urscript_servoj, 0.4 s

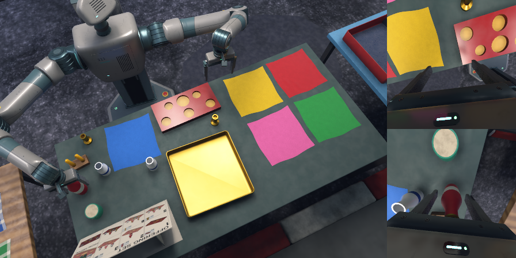R joints 102 48 -98 92 -82 90 -144, 645 -332 61, 0 0 -100, 12 -99 0, 88. L joints -35 84 66 134 110 -115 44, 312 483 131, 0 0 -100, 0 -100 0, 128. Torso joints 540. Base. Camera 1056 170 1274, -39 8 -92, 30 95 -4
servoj([1.7785, 0.8427, -1.7152, 1.6007, -1.4338, 1.5771, -2.5106]) # right
rq_move(80) # right
servoj([-0.6043, 1.4685, 1.1549, 2.3433, 1.9120, -2.0148, 0.7685]) # left
rq_move(0) # left
set_torso([0.540])
set_base([0.000, 0.000, 0.0000])

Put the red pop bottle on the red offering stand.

servoj([1.7787, 0.8402, -1.7149, 1.5990, -1.4331, 1.5786, -2.5096]) # right
rq_move(104) # right
